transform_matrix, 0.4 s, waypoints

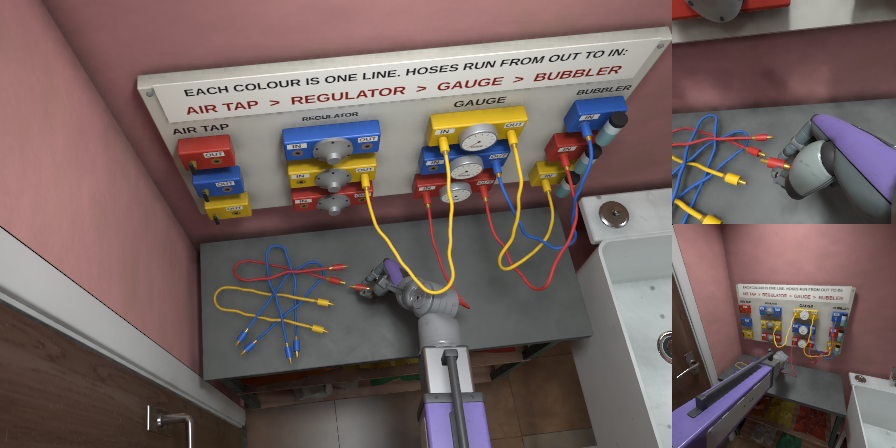R 677 -21 65, 3 65 -76, 86 -41 -31, 0, tips 15 37 122, 16 60 122, 7 33 70, -8 28 64, -17 31 56. Base. Camera 327 128 1277, 38 -9 -92, -24 -97 0
matrix: 0.512 0.858 0.031 0.677 0.645 -0.408 0.646 -0.021 0.567 -0.311 -0.763 0.065; gripper: 0.000; thumb: 0.015 0.037 0.122; index: 0.016 0.060 0.122; middle: 0.007 0.033 0.070; ring: -0.008 0.028 0.064; little: -0.017 0.031 0.056
base: 0.000 0.000 0.000

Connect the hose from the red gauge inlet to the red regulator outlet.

matrix: 0.737 0.660 0.142 0.694 0.266 -0.477 0.837 0.000 0.621 -0.580 -0.528 0.087; thumb: 0.019 0.065 0.108; index: 0.021 0.032 0.110; middle: 0.007 0.032 0.071; ring: -0.008 0.028 0.063; little: -0.016 0.031 0.057
